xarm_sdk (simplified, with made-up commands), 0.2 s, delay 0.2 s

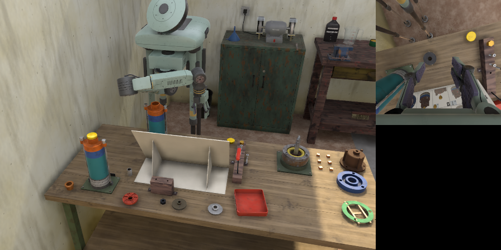R 381 237 220, -18 3 -98, 23 97 -1, 60. Base. Camera 1956 509 1142, -83 -18 -53, -21 98 0
arm.set_servo_cartesian([380.6, 237.4, 219.6, -179.2, -10.4, 166.6])
arm.set_gripper_position(425)
base.move(0.0, 0.0, 0.0)

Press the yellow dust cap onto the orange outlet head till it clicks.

arm.set_servo_cartesian([356.4, 307.3, 153.2, -180.0, -7.4, 180.3])
